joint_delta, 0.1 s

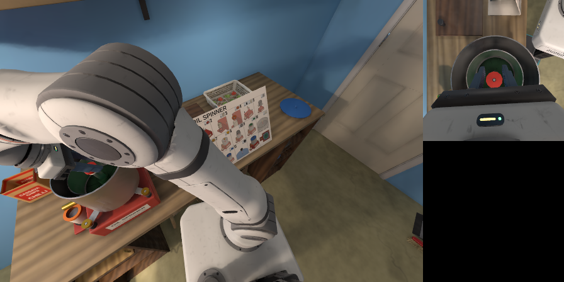R joints -69 25 89 -20 87 -41, 304 422 276, 21 -42 -88, -90 -43 0, 38. Torso joints 505. Base. Camera -4 129 689, 59 -14 -80, -24 -97 0

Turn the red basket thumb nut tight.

R493513482502512507500
